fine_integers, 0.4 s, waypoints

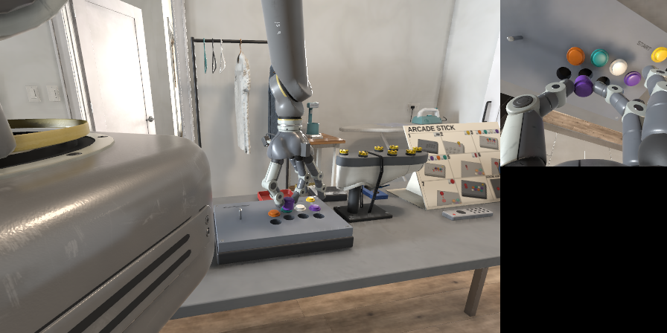R 618 -34 120, -1 0 -100, 82 -57 -1, 27, tips 0 -27 175, 30 95 176, 0 24 178, -30 96 176. Base. Camera 10 -178 377, 89 37 -27, 38 -93 -2
61779,-3399,11985,-27834,-14488,112,2734,0,-2657,17532,3034,9513,17635,0,2407,17787,-3034,9553,17577,0,0,0

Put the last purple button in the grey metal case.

61929,-3770,11585,-27880,-14525,54,1283,0,-1523,17237,3034,9532,17630,0,690,17243,-3034,9516,17594,4,0,-1
